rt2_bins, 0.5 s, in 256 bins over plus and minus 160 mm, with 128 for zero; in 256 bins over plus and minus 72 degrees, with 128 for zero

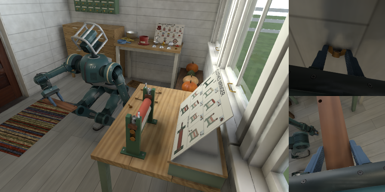R 449 -2 663, 1 64 -77, 100 0 1, 58. L 159 365 16, 28 1 -96, -5 100 0, 40. Base. Camera 1104 985 1360, -78 -36 -51, -44 90 4

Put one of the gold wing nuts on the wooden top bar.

0 128 128 128 128 128 128 144 127 127 137 128 128 128 169 128 128 128
